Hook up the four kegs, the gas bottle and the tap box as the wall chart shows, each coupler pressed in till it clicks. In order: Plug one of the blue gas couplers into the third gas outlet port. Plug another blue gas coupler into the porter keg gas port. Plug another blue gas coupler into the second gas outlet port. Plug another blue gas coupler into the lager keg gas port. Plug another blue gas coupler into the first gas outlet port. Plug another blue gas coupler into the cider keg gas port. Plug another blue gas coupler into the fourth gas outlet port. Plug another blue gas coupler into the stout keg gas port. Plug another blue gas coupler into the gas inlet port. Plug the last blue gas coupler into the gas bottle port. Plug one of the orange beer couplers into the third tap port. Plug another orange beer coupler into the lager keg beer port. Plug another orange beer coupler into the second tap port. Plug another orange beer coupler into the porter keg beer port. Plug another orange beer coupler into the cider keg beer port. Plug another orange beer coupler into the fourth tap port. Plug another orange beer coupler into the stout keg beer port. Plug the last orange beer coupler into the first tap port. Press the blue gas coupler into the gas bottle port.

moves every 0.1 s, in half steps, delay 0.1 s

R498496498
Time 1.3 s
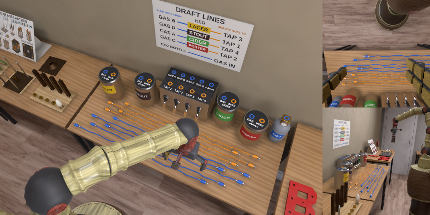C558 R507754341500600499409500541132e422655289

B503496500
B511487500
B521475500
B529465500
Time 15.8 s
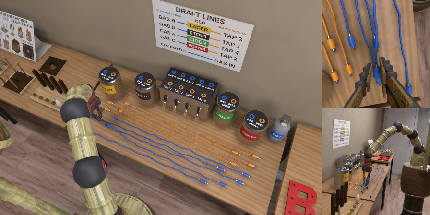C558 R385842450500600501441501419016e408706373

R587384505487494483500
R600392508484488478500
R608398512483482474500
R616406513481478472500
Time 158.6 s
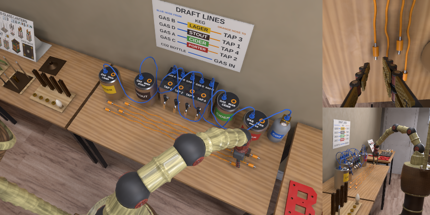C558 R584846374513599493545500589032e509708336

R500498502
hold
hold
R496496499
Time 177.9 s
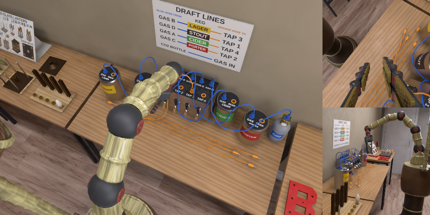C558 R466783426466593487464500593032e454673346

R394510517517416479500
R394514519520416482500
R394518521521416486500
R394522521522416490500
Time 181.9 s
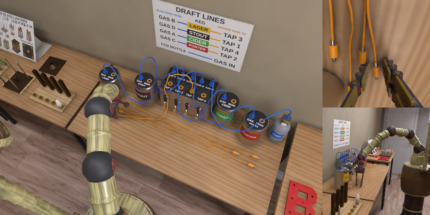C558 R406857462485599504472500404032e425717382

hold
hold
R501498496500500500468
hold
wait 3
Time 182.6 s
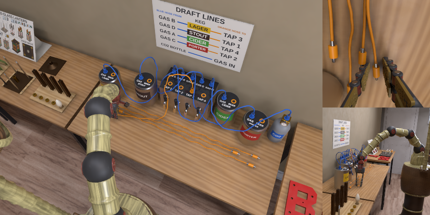C558 R406858462485599504472500404031e425718382

hold
hold
hold
hold
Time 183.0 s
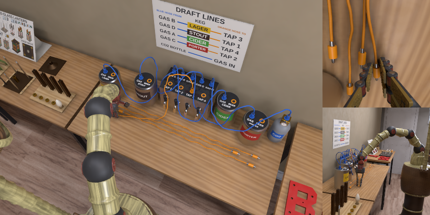C558 R406858462485599504472500404017e425718382

hold
hold
hold
R500494498
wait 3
R505468485
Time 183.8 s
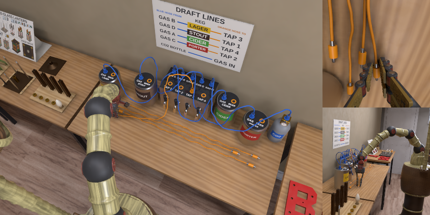C558 R406858462485599504472500404017e425717382

R513442468
R529428439
R542436406
R549444388
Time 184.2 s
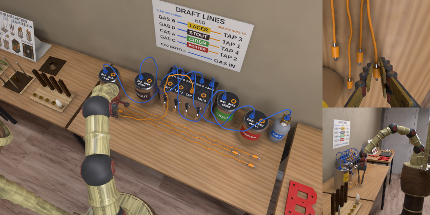C558 R410847453485599505472501404017e428703372

R553448382
R551450382496498497500
R548446383497494493500
R541432388493486484500
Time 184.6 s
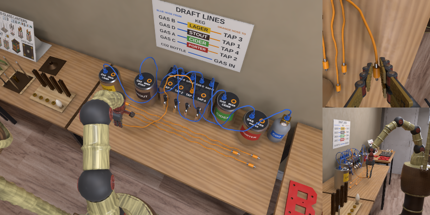C558 R421837429485599506473502404017e433686355

R535416397491480474500
R522396421490472461500
R509384445491466453500
R497380475494462448500
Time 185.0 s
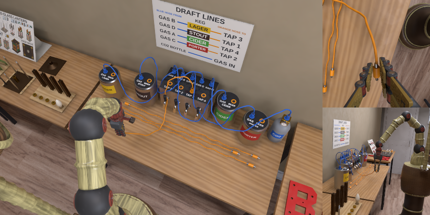C558 R427818410505600501490501401017e429671336

R491384496497460446500
R484390517503460447500
R477394532506462448500
R472400545512462449500
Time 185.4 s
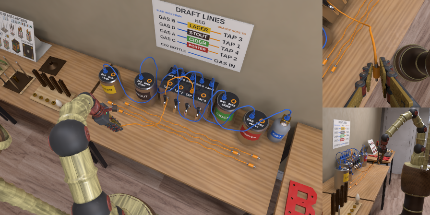C558 R425798409536593506516500401017e423667328

R468408555516460450500
R466416567520460451500
R464422578524458452500
R461428590528458455500
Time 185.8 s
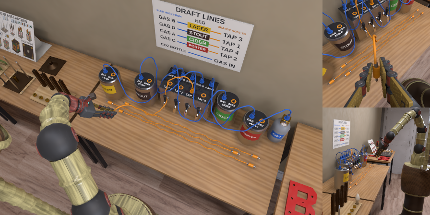C558 R419779421561574528543499410017e415666325

R459436600529458457500
R455442611532458462500
R453450619536456464500
R456460626535456468500
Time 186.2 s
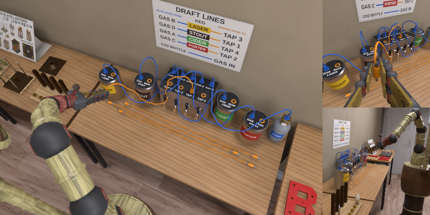C558 R410767442567546559567498426017e408671330

R459470628534458474500
R465482632526462483500
R473498631518468489500
R489526624511478494500
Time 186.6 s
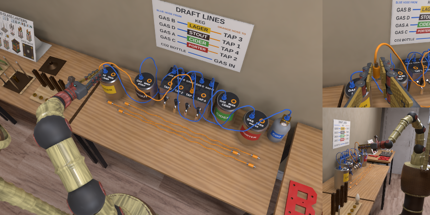C558 R402761469553520583585498447017e405680341

R500558610
R508592579
R510614549
R508614522
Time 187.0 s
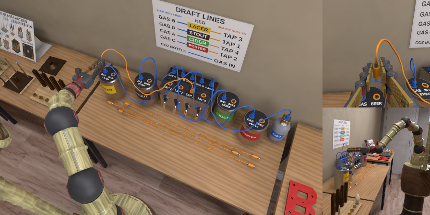C558 R401776494546515588589498454017e402699361

R504600509
R508572510
R514546519
R519520528
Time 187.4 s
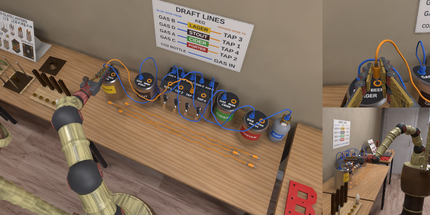C558 R402794497545514588589498455017e400709367

R519506528
R511498517
hold
hold
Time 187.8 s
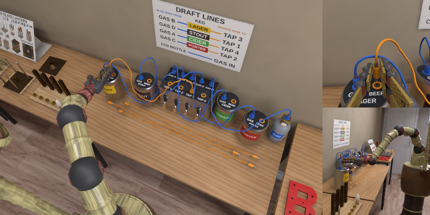C558 R406798503545515588589498455017e402713371

R501494496
hold
R502498498502500498500
R502504498509500496500
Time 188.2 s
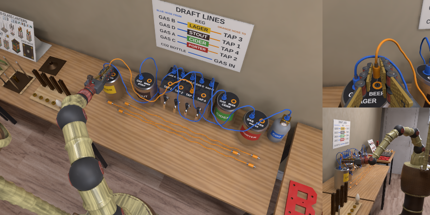C558 R405797502545515588589499455017e402713371

R504512499514500493500
R504516499512500492500
R504514499
R503510496
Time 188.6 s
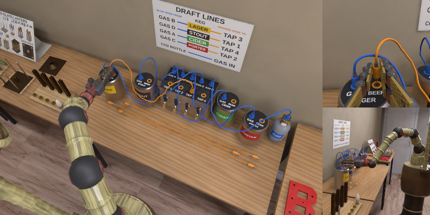C558 R406800503545507589589498455017e401719373

R501510494
R501514494
R501516496
R501520496498500502500
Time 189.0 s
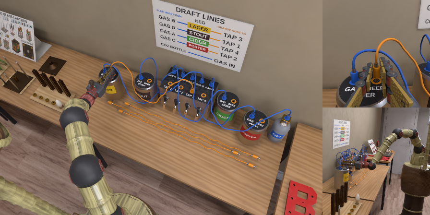C558 R406803503545506589589498455017e401722374

R501526494
R502530492494498501500
R502536490
R502534490493500503500
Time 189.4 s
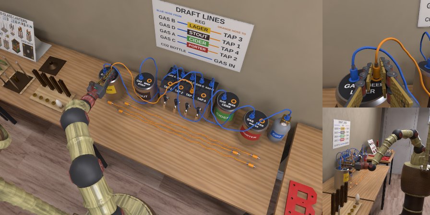C558 R406805503545505589589498455017e400724375

R502524490
R501510494494500501500
R503500496498500500500
R503496496
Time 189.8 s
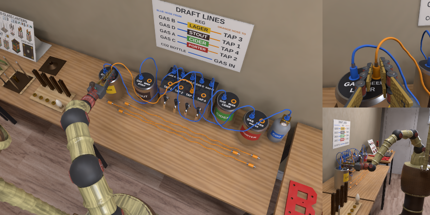C558 R406806503545505589589498455017e400725375

hold
hold
R501496496500500502511
hold
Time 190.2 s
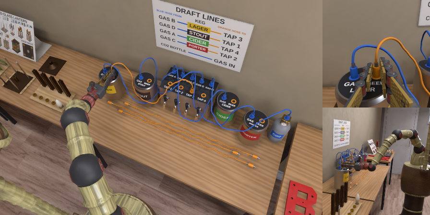C558 R406806503545506589589498455017e400724375

hold
hold
hold
hold
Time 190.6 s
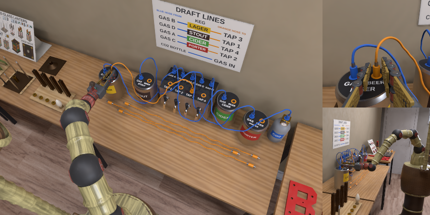C558 R406807503545507589589498455028e400724375

hold
hold
R490488471500500500504
R475480444
R460462416496502501500
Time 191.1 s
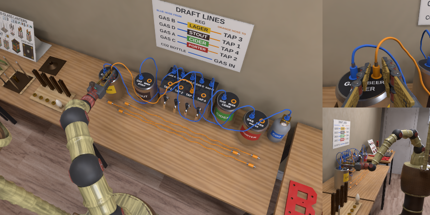C558 R404806499545507589589498455028e399720372

R453452401489506506500
R451440392477514514500
R453438390467524522500
R460436398459534528500
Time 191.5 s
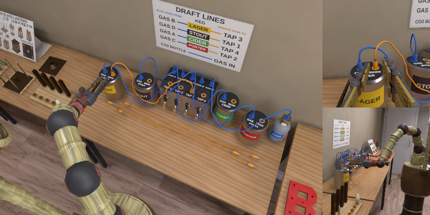C558 R396798482548516586587498452032e395707361

R466446405454538534500
R472454417456540538500
R479462424459540541500
R483470431462542545500
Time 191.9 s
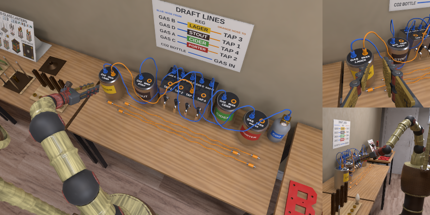C558 R388786460560555559571499429032e395685348

R490478437464542546500
R496488442468542549500
R499496447472544549500
R499502453477544551500
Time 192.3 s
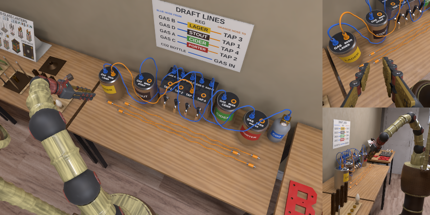C558 R387784449551580530550500414032e399680347

R503512456481544551500
R506524458485546552500
R508536461490548551500
R509552465496548550500
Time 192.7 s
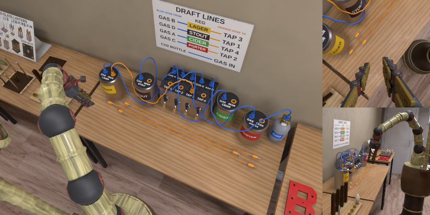C558 R387788439520598504516501401032e411676347

R511572467499550547500
R511598474502550541500
R511618484504548531500
R515630497505540517500
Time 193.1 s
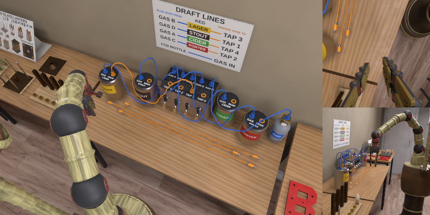C558 R389802434493600501484500401032e418676348

R520628514503534507500
R529620537502526502500
R539608559502518500500
R548586583502510500500
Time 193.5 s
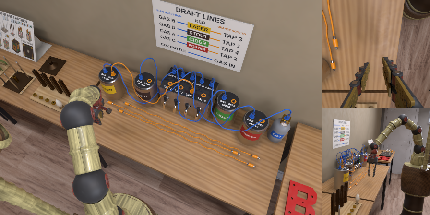C558 R392829437486599505460500408032e419688359

R551564598
R554540605
R552524596
R543508580
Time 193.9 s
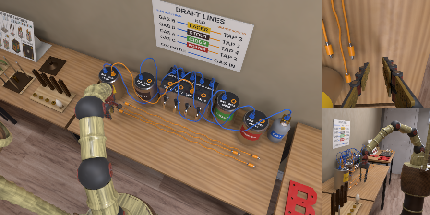C558 R403845457486599505457499410032e423705375

R533500560
R518496532
hold
hold
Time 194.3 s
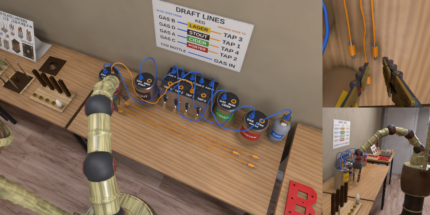C558 R409846470486599506457499410032e426714382

hold
R514512491
R528528485502500500500
R535536481
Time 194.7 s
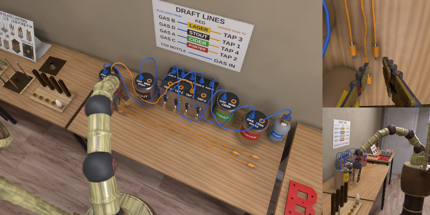C558 R410847470487599507457500410032e427714382

R532532482
R525528487
R517524489
R507514493
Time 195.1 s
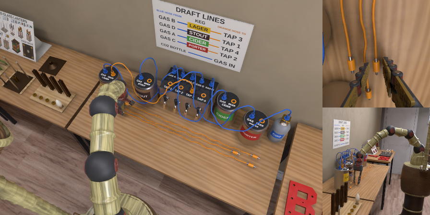C558 R417855467486599507457500410032e430717383

R505504497
R503498496
R503496496500500500468
hold
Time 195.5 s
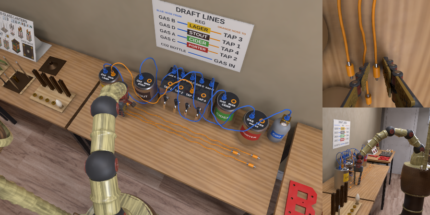C558 R418858466486599507457501410032e431718383

R500496498
hold
hold
R500496498
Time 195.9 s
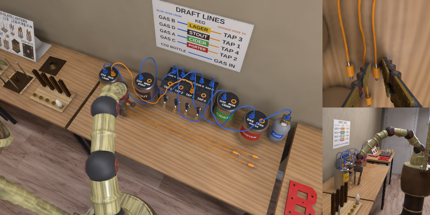C558 R418858466486599507457500410024e431718383

hold
hold
hold
hold
